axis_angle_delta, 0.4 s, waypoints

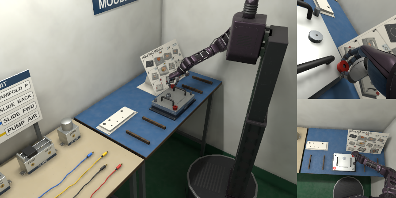R 459 -126 76, 0 -1 -100, 96 29 0, 18, tips 9 25 103, 24 58 105, 3 53 104, -9 36 47, -18 35 43. Base. Camera 1 1423 1070, 32 -76 -57, -92 -38 0

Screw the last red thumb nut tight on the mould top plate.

position: 0.0 0.4 0.1; rotation: 0.04 0.02 -1.00 4.3; gripper: 0.3; thumb: 1.7 3.6 -2.1; index: -0.8 -2.6 -1.2; middle: 0.1 -1.3 -0.6; ring: 0.0 0.0 0.0; little: 0.0 0.0 0.0
base: 0.0 0.0 0.0
